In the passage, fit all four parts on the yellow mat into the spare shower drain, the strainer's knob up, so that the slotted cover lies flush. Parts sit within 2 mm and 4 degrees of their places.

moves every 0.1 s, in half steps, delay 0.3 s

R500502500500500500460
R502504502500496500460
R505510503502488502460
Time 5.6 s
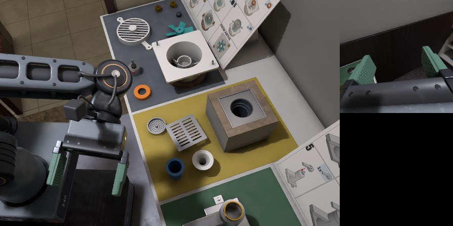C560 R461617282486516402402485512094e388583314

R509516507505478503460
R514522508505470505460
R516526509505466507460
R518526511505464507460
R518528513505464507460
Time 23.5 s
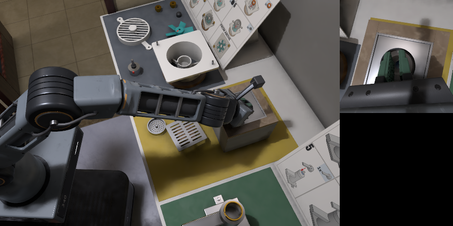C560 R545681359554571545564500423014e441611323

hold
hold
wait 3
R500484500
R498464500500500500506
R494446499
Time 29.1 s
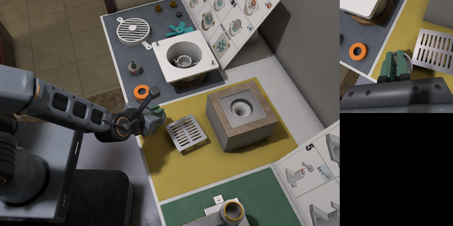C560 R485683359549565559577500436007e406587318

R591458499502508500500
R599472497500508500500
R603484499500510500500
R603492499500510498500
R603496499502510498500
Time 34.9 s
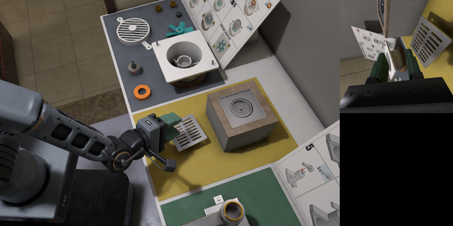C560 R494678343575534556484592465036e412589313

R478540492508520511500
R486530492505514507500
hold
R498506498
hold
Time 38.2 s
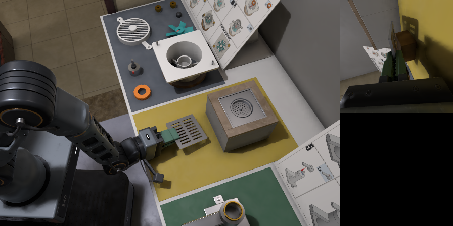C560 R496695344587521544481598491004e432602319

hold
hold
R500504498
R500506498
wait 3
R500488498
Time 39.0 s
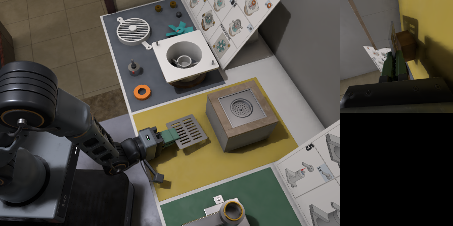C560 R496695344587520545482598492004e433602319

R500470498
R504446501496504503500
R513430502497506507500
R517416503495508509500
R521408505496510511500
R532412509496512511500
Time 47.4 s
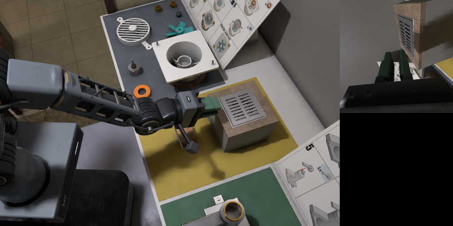C560 R522663350590532531470595490018e415591320

R493490495499500504540
R498498498498500502540
hold
hold
hold
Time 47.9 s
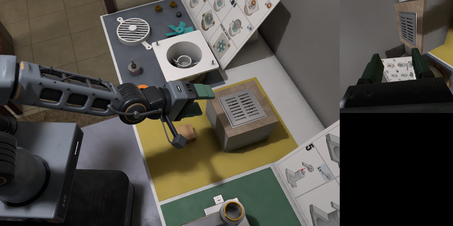C560 R515654348585544529458590486067e403586317

hold
hold
hold
hold
hold
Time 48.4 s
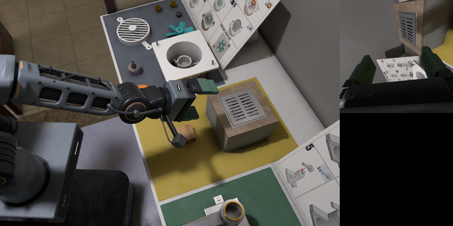C560 R515654348585544529458590486094e403586317

hold
hold
hold
hold
hold
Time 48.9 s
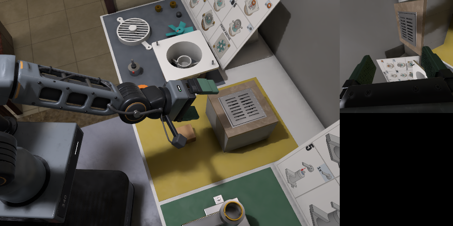C560 R515654348585544529458590486094e403586317

hold
hold
hold
hold
hold
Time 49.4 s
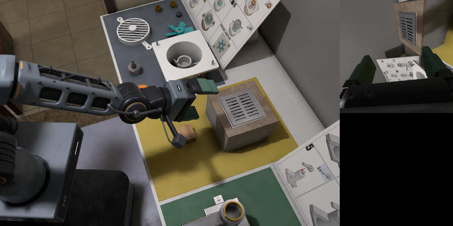C560 R515654348585544529458590486094e403586317

done
